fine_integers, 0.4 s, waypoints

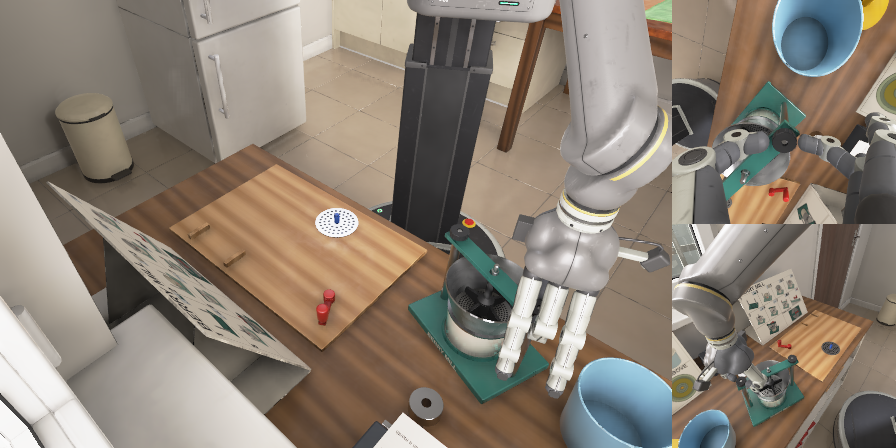R 735 160 921, 0 0 -100, 98 -19 0, 34, tips 0 -30 158, 30 110 168, 0 27 160, -30 112 167. Base. Camera 1193 -23 1461, -72 -16 -68, -22 98 -1
73459,16039,92075,24193,19960,16,3426,0,-3021,15760,3034,11009,16834,0,2735,15988,-3035,11160,16726,0,0,0

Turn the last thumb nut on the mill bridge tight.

73457,15977,92029,13502,28383,36,3398,0,-2990,15783,3034,12382,15765,0,2753,15977,-3034,12413,15754,4,1,0
